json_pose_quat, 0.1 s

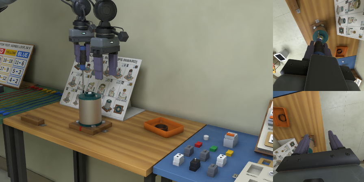R 383 -277 288, 1 0 -100, -93 -37 -1, 62. L 420 -4 294, 0 1 -100, 100 -10 0, 30. Base. Camera -109 -1184 514, 54 80 -27, 83 -56 1
{"right": {"position": [0.383, -0.277, 0.288], "rotation": [0.001, -0.828, 0.561, -0.003], "gripper": 0.062}, "left": {"position": [0.420, -0.004, 0.294], "rotation": [0.004, -0.741, -0.672, -0.001], "gripper": 0.030}, "base": [0.000, 0.000, 0.000]}

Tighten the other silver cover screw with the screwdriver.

{"right": {"position": [0.383, -0.276, 0.288], "rotation": [0.000, -0.828, 0.561, -0.003]}, "left": {"position": [0.421, -0.008, 0.307], "rotation": [0.004, -0.665, -0.747, 0.000], "gripper": 0.001}}
